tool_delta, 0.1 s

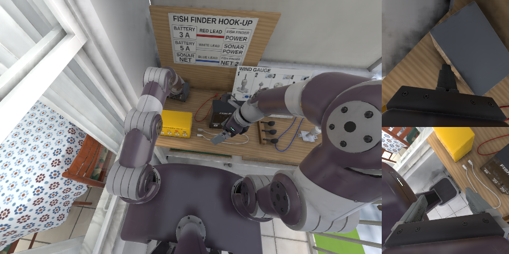R 120 523 268, -41 91 4, 53 20 82, 94. L -115 746 660, -19 90 39, 90 0 43, 0. Base. Camera 807, 0 87 49, 100 0 0

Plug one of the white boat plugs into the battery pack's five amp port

R500500500 L508506500499501500500
